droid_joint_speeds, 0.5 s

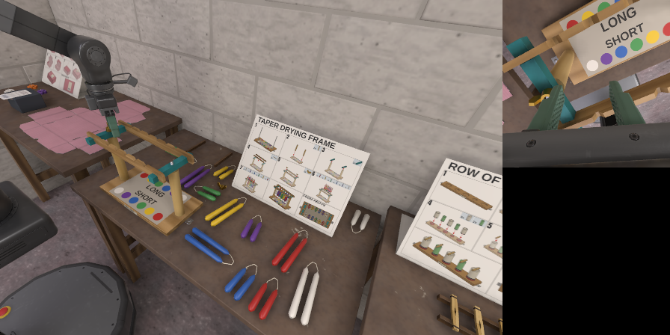R joints 5 19 103 0 58 17, 428 -95 254, 0 0 -100, -37 -93 0, 52. Torso joints 448. Base. Camera 82 -804 649, 69 39 -61, 54 -84 8

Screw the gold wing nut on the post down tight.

[-0.19, -0.09, 0.12, 0.00, -0.03, 0.19, 0.53, 0.000, 0.000, 0.000, 0.000]
